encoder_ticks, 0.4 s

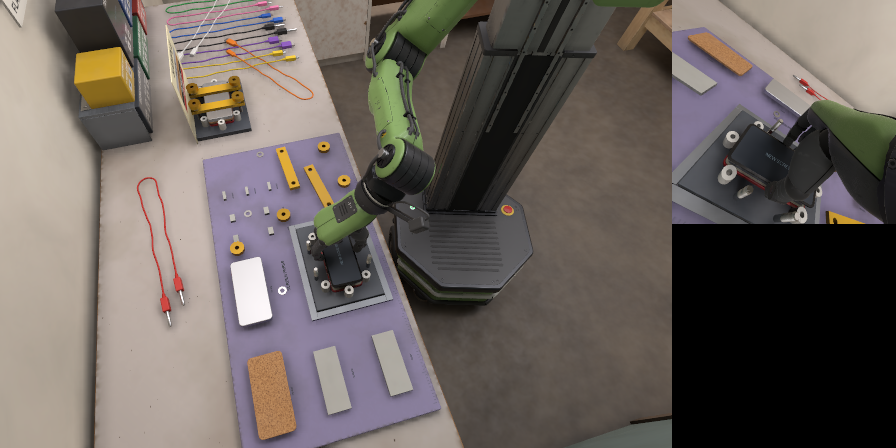R joints 6 35 96 -90 72, 456 -461 57, 0 0 -100, 30 -95 0, 36, tips 15 11 125, 15 81 125, 7 44 66, -10 41 58. Torso joints 804. Base. Camera 794 -457 728, -51 -1 -86, -3 100 1
2114,2448,3139,1020,2870,36,15,11,125,15,81,125,7,44,66,-10,41,58,804,0,0,2048

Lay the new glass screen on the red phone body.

2111,2448,3132,1029,2872,21,15,18,124,16,75,126,7,44,66,-10,41,58,804,0,0,2048
